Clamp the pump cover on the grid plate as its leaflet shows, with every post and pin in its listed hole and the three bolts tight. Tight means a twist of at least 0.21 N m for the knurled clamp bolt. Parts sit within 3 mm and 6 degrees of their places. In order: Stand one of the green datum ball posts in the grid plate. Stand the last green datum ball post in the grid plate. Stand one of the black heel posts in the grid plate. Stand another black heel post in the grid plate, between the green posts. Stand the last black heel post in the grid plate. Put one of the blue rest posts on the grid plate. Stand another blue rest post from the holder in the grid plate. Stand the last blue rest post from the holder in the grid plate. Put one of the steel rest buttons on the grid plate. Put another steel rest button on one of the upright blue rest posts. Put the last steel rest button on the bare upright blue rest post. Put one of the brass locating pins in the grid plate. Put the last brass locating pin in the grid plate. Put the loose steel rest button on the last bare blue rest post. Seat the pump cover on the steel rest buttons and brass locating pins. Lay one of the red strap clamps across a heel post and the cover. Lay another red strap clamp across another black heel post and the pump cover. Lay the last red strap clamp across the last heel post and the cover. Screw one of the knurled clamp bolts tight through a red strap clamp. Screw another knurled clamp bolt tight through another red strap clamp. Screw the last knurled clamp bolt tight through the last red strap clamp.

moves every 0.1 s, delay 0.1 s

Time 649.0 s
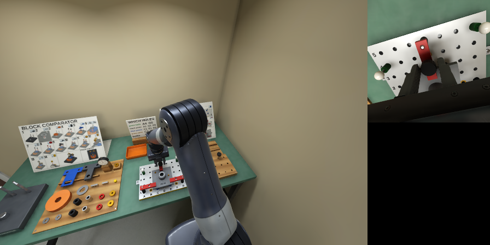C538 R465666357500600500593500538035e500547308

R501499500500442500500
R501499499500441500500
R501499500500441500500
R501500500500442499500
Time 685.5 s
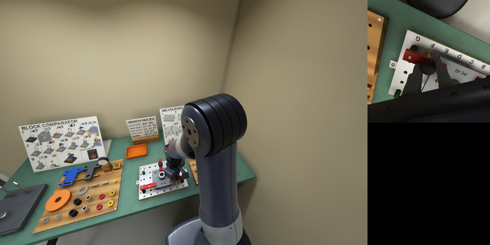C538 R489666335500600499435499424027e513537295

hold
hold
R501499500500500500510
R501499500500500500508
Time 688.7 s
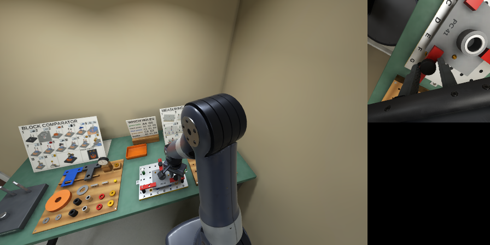C538 R489666336500600500405500532035e513537295

R500500499500455500465
R501500500500477500500
hold
hold
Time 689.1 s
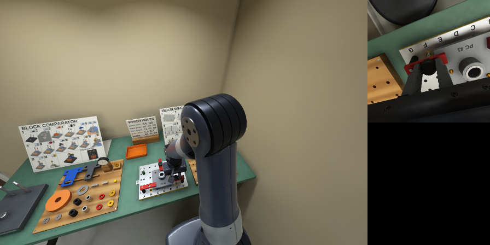C538 R489666335500600500402500480027e513537295

R500499500500514501500
R500499500500537501500
R500499500500553500500
R500499500500558500500
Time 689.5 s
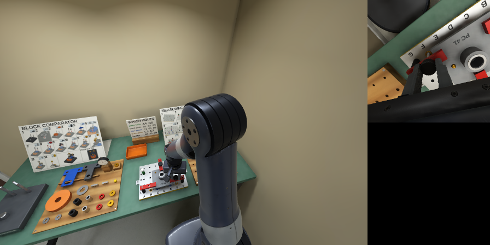C538 R489666335500600499401500515027e513537295

R500499501500559500500
R500499501500560500500
R500499501500559500500
R500499501500559500500
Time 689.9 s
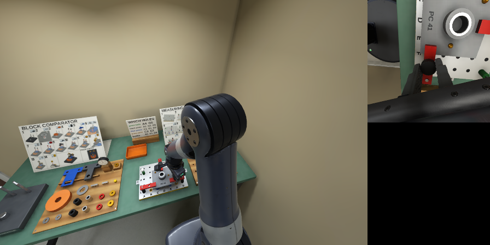C538 R489666335500600499450501586027e513537295

R500499501500558500500
R500499501500559500500
R500499501501559500500
R500499501501559501500
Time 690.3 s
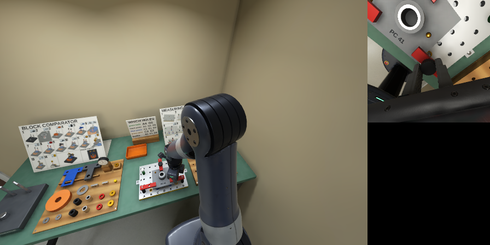C538 R489666335500600499534501594027e513537295

R500499502501559501500
R501499501500560500500
R501499501500561500500
R501499501500560500500
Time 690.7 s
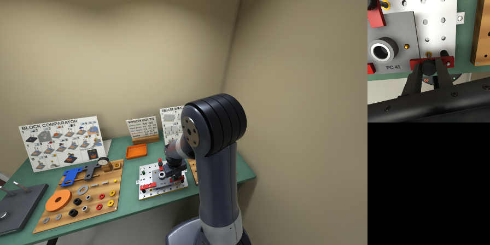C538 R489666335500600499594500535027e513537295

R501499500500560500500
R501499499500559500500
R501499499501560501500
R500500499500560501500
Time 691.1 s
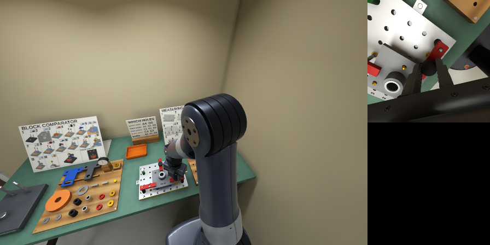C538 R489666335500600499586500450028e513537295

R500500500500560500500
R500500500500559500500
R500500500500560500500
R500499500500560501500
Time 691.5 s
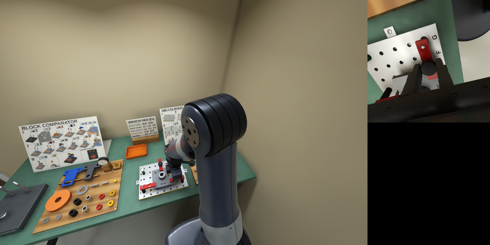C538 R489666335500600499516499401028e513537295

R500499500501560500500
R500500500500560500500
R500500500500546500500
R501500500500524500500
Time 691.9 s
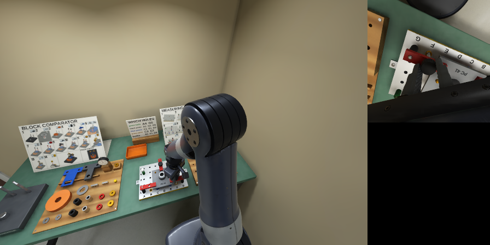C538 R489666335500600499435499424027e513537295

hold
hold
R501500500500501500510
R501500500500501500509
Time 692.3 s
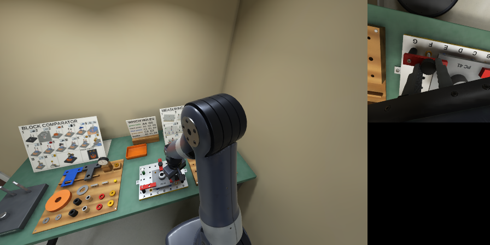C538 R489666335500600500427500432028e513537295

hold
hold
R501497499
R501487500
R504477501500497500500
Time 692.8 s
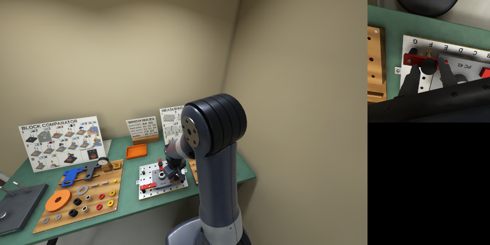C538 R489666335500600499426500432035e513537295

R512477506500485500500
R521483512500472500500
R526492515500466500500
R528497516500463500500
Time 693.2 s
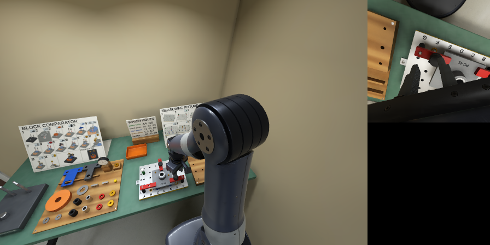C538 R494657338500600500443500418035e519534289

R528500516500463499500
R528501516500463499503
R528501516500463499500
R528501515500464500500
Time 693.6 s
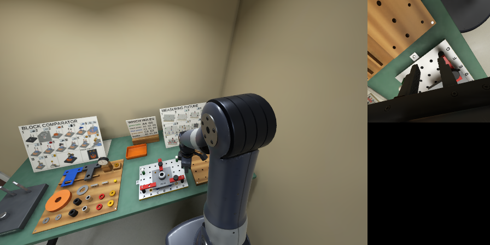C538 R506657345500600499495499400036e522535292

R528501516500463500500
R529501516500462499500
R528501516500463499500
R528500516500464499500
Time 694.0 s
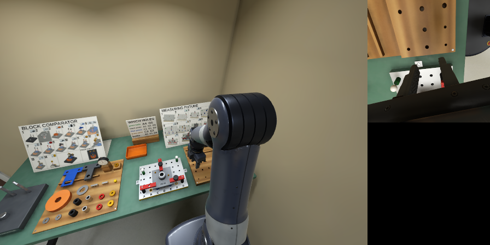C538 R518658352500600499548499412038e526536296

R528500516500463499500
R528501516500463500500
R528501516500463500500
R528501516500463499500
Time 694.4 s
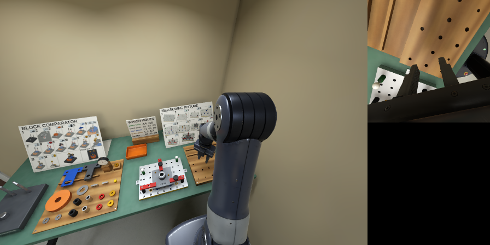C538 R530658360500600499587500450038e530538301

R527501515500464499500
R528501516500463499500
R528500516500463499500
R528500516500463500500
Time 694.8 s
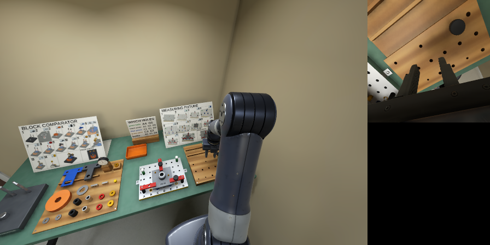C538 R542659367501600500600499503038e534540307

R528502515499463500500
R527504515500464499500
R522508513500469499500
R517511509500475500500
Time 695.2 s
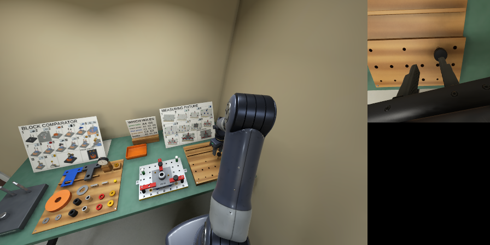C538 R553660374500600500583500555038e540544312

R510508505500485500500
hold
hold
hold
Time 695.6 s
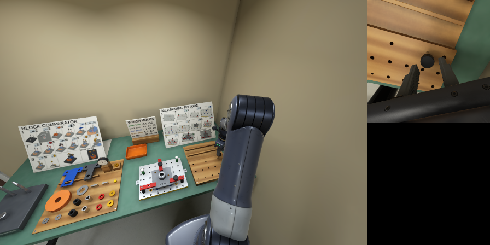C538 R558663376500600500568500574038e542547316

R500500499
hold
R499500499
hold
hold
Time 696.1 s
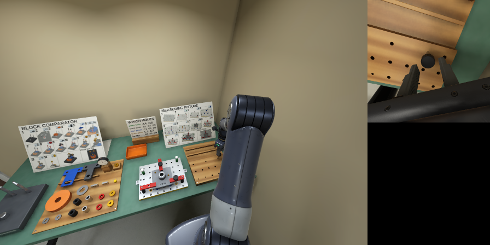C538 R558663376501600500568500573038e542547316

hold
R500506499
R499512500500500501500
R499513500
R500510500
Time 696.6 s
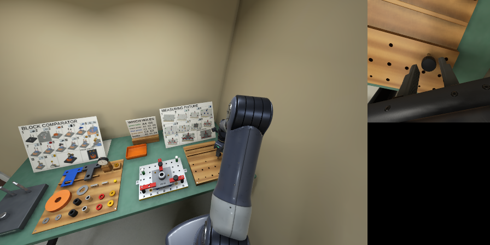C538 R558666376500600500568500573038e543548317

R500506499
R500503499
hold
hold
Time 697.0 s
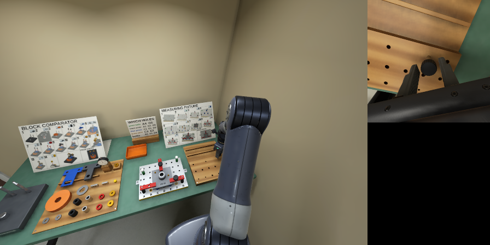C538 R557669376500600500568500573038e543549319

R500499500500500500462
hold
hold
hold
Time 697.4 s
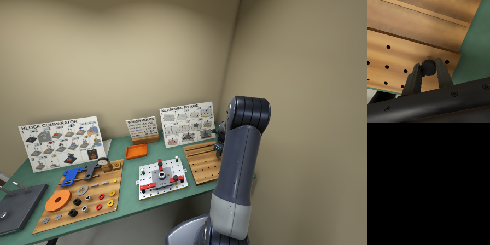C538 R557669376500600500568500573027e543549319

hold
hold
R500488499
R500476498
R496465496500497500500
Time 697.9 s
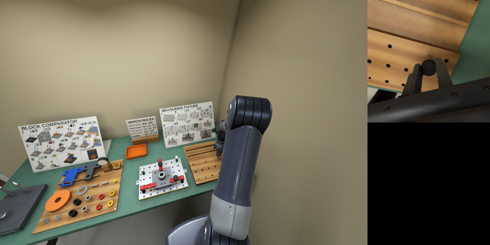C538 R557666376500600500568500573026e543548318

R490460494500493500500
R479464489499482500500
R469474484499471500500
R462483482500467500500
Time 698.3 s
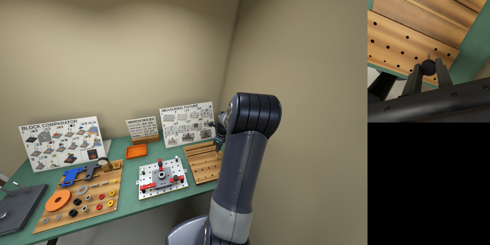C538 R551651373500600499552501585026e538541308

R460490480499466501500
R458495479499465501500
R458497479500466501500
R459498479500467500500
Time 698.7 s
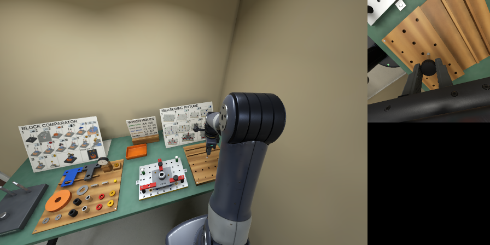C538 R533647365500600499503501600026e532537299

R458498479499466500500
R458498480499466500500
R459498480500466501500
R459498480500466501500
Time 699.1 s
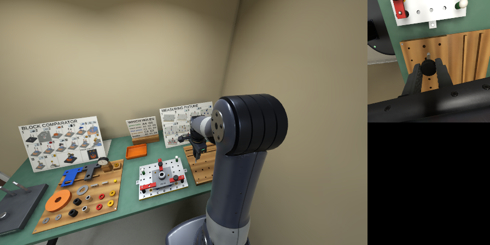C538 R515646356501600499453501588026e526534291

R459498480499466501500
R459498480499466501500
R459498479500466500500
R459498479500466500500
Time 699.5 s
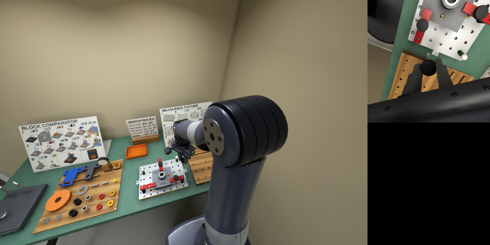C538 R497645347501600499416501554026e522533286

R457498480499466501500
R458498481499466501500
R459498480500466501500
R459499480500466501500
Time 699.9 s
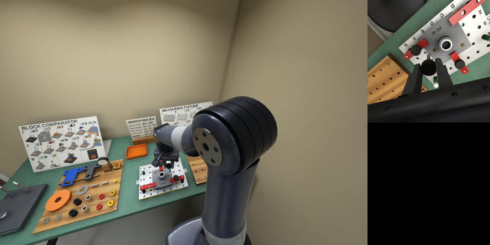C538 R479644338502600500400502504026e518533284

R458500480499466501500
R458503481499467500500
R461506482500469500500
R472511487500476501500
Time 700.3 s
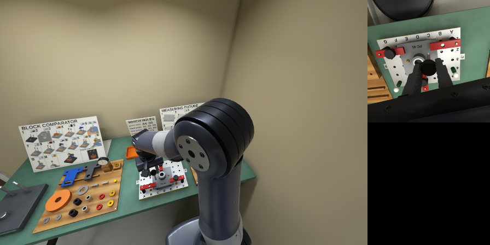C538 R461645329502600500411502455026e511535284

R484513492499485501500
R493509497499493501500
R498503500
hold
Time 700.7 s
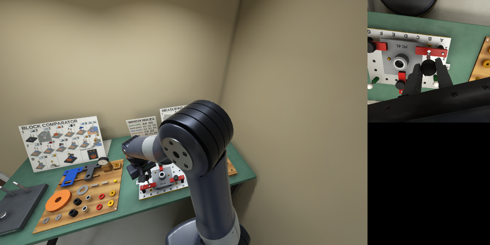C538 R454650326501600500421501438026e505536286

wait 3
R502499500
hold
R502499501
hold
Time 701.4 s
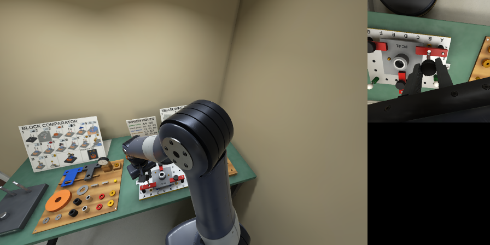C538 R455650326501600500421500439026e505536286

R501499500
hold
R501501499
R501503499501500501500
R501505499
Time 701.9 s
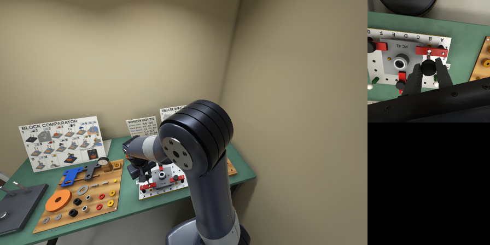C538 R455650326501600500421500439026e505536286

R501505499
R501505499
R501505499
R501504500
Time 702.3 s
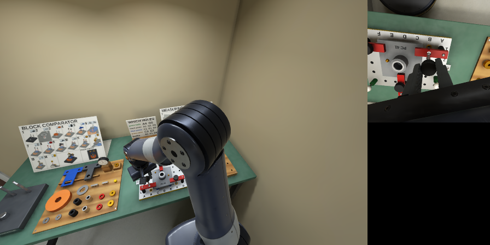C538 R455652326500600500421500439026e505537287

hold
hold
hold
R501505500
R501511500
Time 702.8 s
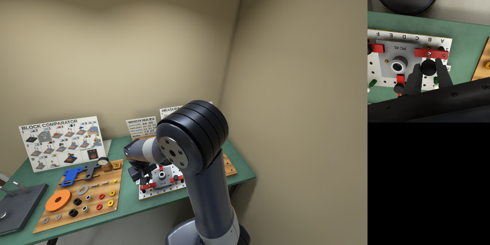C538 R455654326500600500421500439026e504537287

R501517500
R501518500
R501517500
R501514500
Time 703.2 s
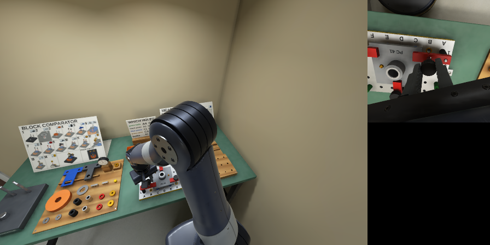C538 R455661326500600500421500439026e500539290

R501511500
R501508500500504501500
R501504500500525501500
R501501500500547500500
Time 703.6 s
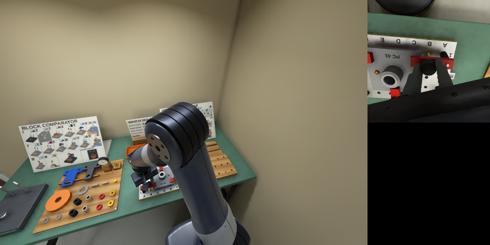C538 R455665326500600500417500445027e497541293

R501501500500557500500
R501501500500560500500
R501501500500560501500
R500501500500560501500
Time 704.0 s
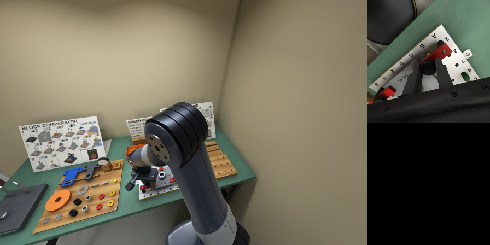C538 R455665326501600500403500525026e497541293

R500501500500560501500
R500501501500561501500
R500501501500560501500
R500501501500559501500
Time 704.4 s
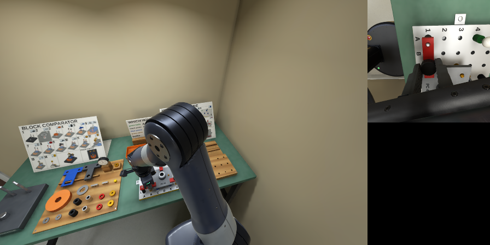C538 R455665326501600500459500591026e497541293

R500501501500560501500
R500501501500560501500
R500501501501561501500
R501501501501560500500
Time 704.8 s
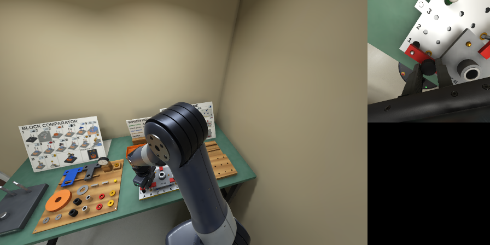C538 R455665326501600499545500589026e497541293

R501501501500560501500
R501501501500560501500
R501501501500560500500
R501501501501560500500
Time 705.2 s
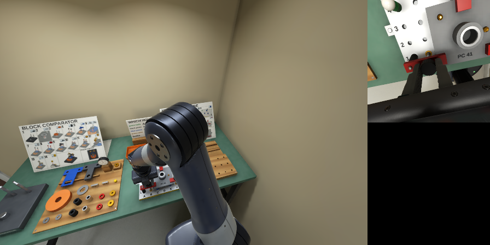C538 R455666326500600499598500521026e497541293

R501501501501561500500
R501501501500560500500
R501501501500559501500
R502501501500560500500
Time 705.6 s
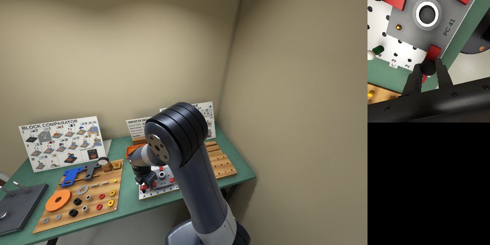C538 R455666326500600499577499437026e497541293

R502501501500560500500
R502501501501559500500
R502501501501561500500
R501501500500556500500
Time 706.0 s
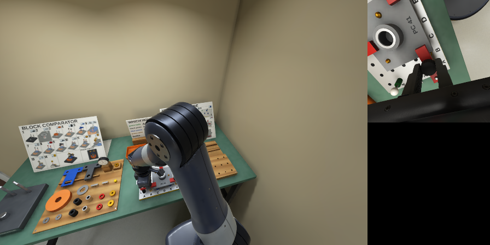C538 R455666326500600499499499400026e497541293

R501501500500535500500
R501501500501513500500
hold
R502501500500501500500
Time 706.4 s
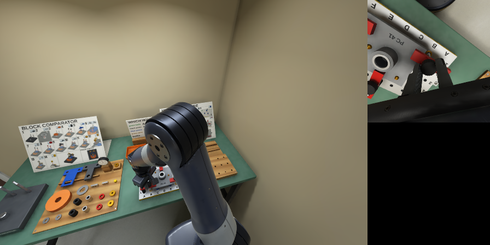C538 R455666326500600500458500409026e497541293

hold
hold
R501501500500500500510
R501501500500500500509
